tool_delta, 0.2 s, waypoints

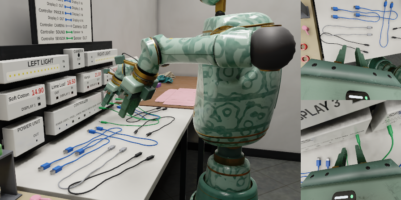R -220 329 1412, -50 85 17, 32 0 95, 28. L -69 223 841, -39 87 30, 59 -1 81, 28. Base. Camera 425, 0 22 98, 100 0 0

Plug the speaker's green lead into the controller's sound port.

R478473524498500503500 L500500500 B500500500
